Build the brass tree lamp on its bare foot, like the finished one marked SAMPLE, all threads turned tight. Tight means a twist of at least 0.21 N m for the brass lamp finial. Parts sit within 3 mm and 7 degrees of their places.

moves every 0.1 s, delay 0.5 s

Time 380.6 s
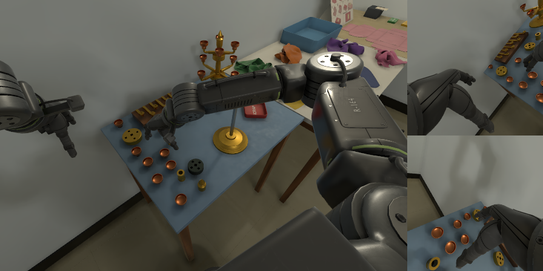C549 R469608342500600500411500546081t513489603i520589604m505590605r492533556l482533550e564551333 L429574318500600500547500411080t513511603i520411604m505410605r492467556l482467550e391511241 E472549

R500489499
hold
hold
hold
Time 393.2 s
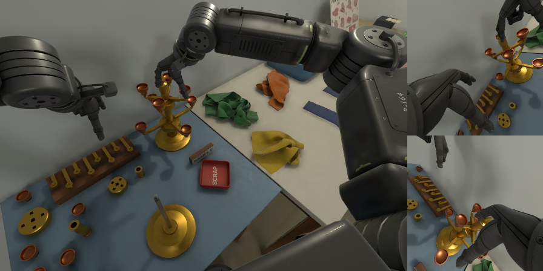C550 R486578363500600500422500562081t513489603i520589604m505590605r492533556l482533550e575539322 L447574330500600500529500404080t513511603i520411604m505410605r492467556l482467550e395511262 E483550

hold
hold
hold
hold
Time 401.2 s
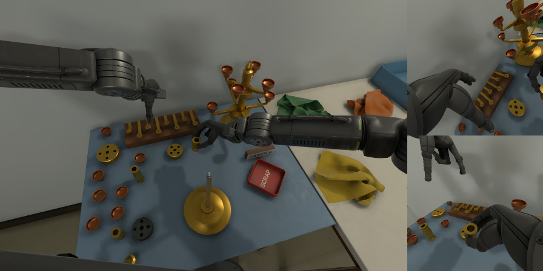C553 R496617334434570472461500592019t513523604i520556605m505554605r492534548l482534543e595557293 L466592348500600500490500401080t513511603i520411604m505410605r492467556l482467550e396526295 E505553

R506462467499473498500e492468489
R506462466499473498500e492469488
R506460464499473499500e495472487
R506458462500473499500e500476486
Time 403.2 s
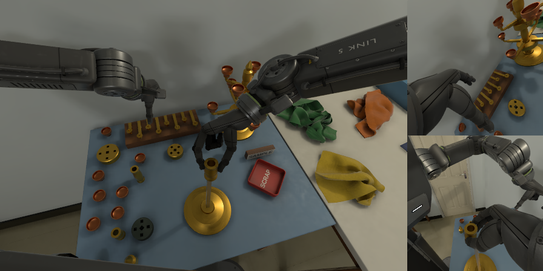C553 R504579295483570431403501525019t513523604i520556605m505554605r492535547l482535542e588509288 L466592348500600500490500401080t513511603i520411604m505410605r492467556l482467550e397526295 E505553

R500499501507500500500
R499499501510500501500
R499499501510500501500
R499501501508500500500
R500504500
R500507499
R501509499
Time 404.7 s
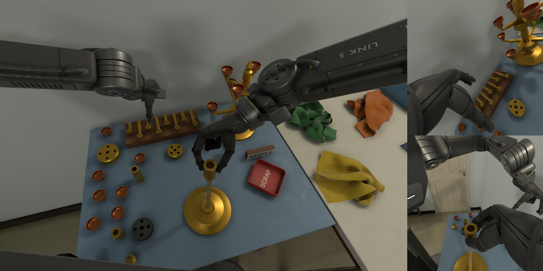C553 R504583296483578441403497525019t513523604i520556605m505554605r492535547l482535542e588509288 L466592348500600500490500401080t513511603i520411604m505410605r492467556l482467550e397526295 E505553

R501538499
R500547499
R500553498
R500557498
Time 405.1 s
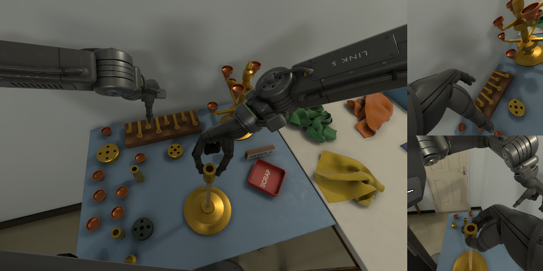C553 R504587296483578440403497525019t513523604i520556605m505554605r492535547l482535542e587512289 L466592348500600500490500401080t513511603i520411604m505410605r492467556l482467550e397526295 E505553

R501558498t502517495i498489497m500493498r499501500
R501557499
R501556499
R501552499
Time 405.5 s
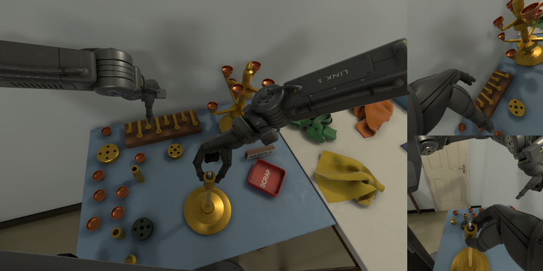C553 R504598296482578440403497525019t513523604i520556605m505554605r492535547l482535542e587519294 L466592348500600500490500401080t513511603i520411604m505410605r492467556l482467550e397526295 E505553

R501545498
R500537498
R500527498
R500519499
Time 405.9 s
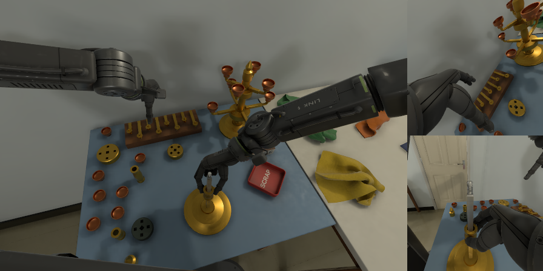C553 R504616296483578440403497525019t513523604i519556605m505554605r491536547l482535542e585534299 L466592348500600500490500401080t513511603i520411604m505410605r492467556l482467550e397526295 E505553

R501511499
hold
hold
hold
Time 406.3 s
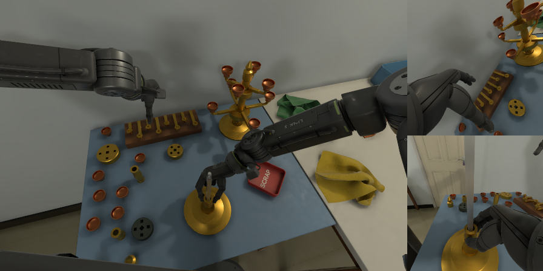C553 R504632296483578440403497525019t513523604i519556605m505554605r491536547l482535542e583546301 L466592348500600500490500401080t513511603i520411604m505410605r492467556l482467550e397526295 E505553

hold
hold
hold
Rt500509498i500494499m500496499 L490506498500501499500
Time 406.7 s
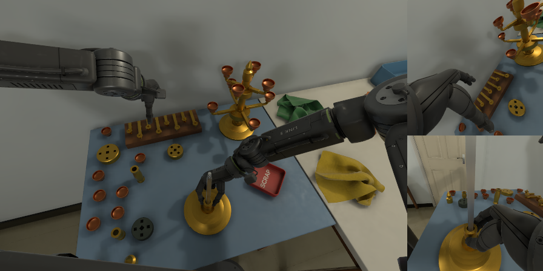C553 R504637296483578440403497525019t513523604i519555605m505554605r491536547l482535542e582551301 L466592348500600500490500401080t513511603i520411604m505410605r492467556l482467550e397526295 E505553

Rt499500500i500499500m500499500 L478514498500501497500
Rt500499500i500501500m500501500 L463525497500502495500e468531474
Rt500498500i499502500m500502500 L452532497499503492500e461538463
R500499499t500498500i499502500m500503500 L445538496499504490500e460541455
Rt500498500i500503500m500503500 L441540496499504488500e464539450
Rt500493500i500508500m500509500r500500501l500499503 L439542495499504486500
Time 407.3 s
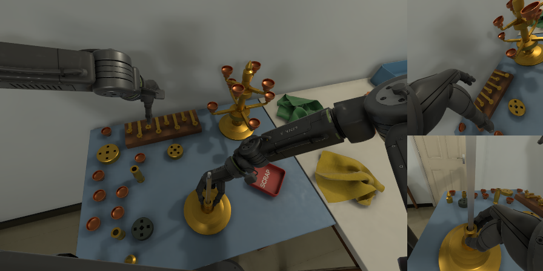C553 R504637296482578441403497525019t513523604i520556606m505554605r491536547l482535542e582551301 L465593348501600500490500401080t513511603i520411604m505410605r492467556l482467550e396526295 E505553

R501498499t500493500i501507500m500509500r500498505 L439543495498505485500
R501495502r500499504l501498505 L439544495498505485500
R502491505l500499502 L440545497498505485500
R503487507r500500502l500500501 L441546497498504487500
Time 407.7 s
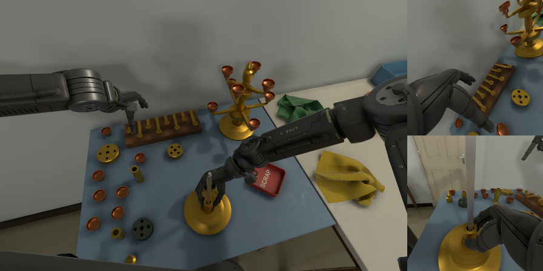C553 R504637296483579441403497525025t513520604i519558606m505556605r491536547l482535542e582551301 L450603347510600498486500401080t513511603i520411604m505410605r492467556l482467550e385537284 E505553

R504485508l500500501 L444546498499503488500
R505482510502500500500r500500502 L452543499500502491500
R508481512504500499500r500500502 L462539499501501493500
R517479519511500497500l500500501 L477533499501501495500
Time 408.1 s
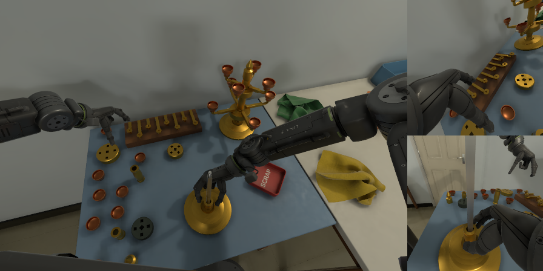C553 R504636296483579441403497525039t513513604i520565606m505565605r491535551l482533547e582550302 L431617346526596494480499402080t513511603i520411604m505410605r492467556l482467550e376545270 E505553

R528479526518500495500l500500501 L490527498
R540480532527500493500r500500501l501500501 L498517498
R548482536534500491500l501500501
R552486537536500490500r500499501
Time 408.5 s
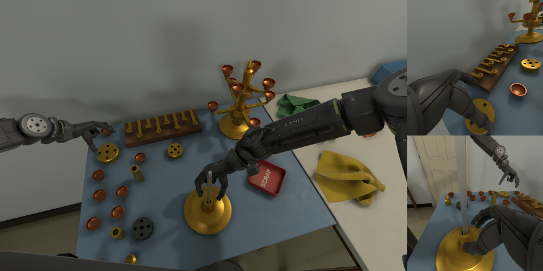C553 R505631299483579441403497525040t513513604i520566606m505566605r491535553l482533548e583546301 L414631346538592490476499403080t513511603i520411604m505410605r492467556l482467550e375550267 E505553

R551489535534500490500l500500501e527474477
R544492530526500492500e526488480 Le501503500
R534495523519500494500e521497485
R522497515
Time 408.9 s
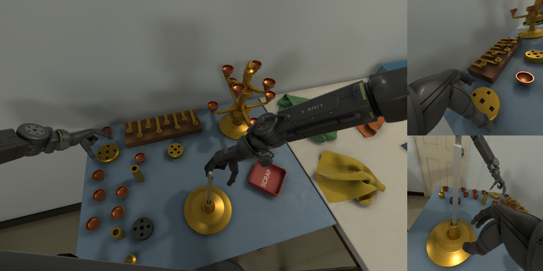C553 R514625309488591459403498525040t513513604i520566606m505566605r491534555l482533549e587535298 L410640345541591490475500403080t513511603i520411604m505410605r492467556l482467550e377555269 E505553

hold
hold
hold
hold
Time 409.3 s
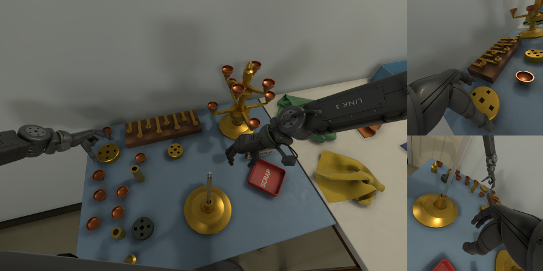C553 R530623321497600493403499525040t513513604i520566606m505566605r491534556l482533550e595526291 L410641346541591490475501403080t513511603i520411604m505410605r492467556l482467550e377556270 E505553

hold
hold
hold
hold
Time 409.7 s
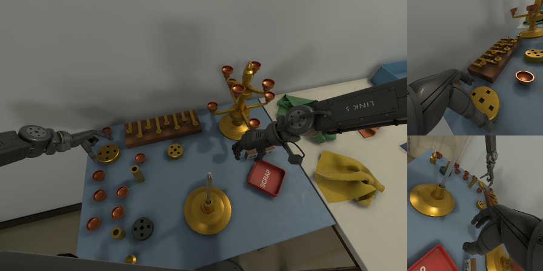C553 R534622324500600499403500524040t513513604i520566606m505566605r491534556l482533550e599526288 L410641345541591490476500403080t513511603i520411604m505410605r492467556l482467550e377557269 E505553

L502504499
L503510499
L504514499
L504515499
L504515499
L503514498e504513504
L502510498e503510502
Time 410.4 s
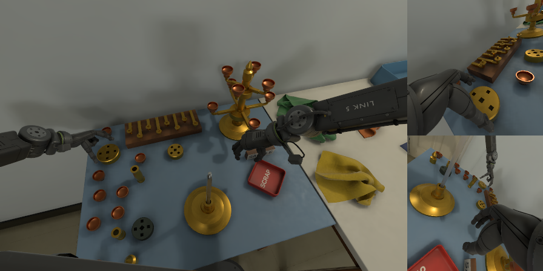C553 R534622324500600499403500524040t513513604i520566606m505566605r491534556l482533550e599526288 L410642345541591490475501403080t513511603i520411604m505410605r492467556l482467550e377557269 E505553

Le501507499
hold
hold
hold
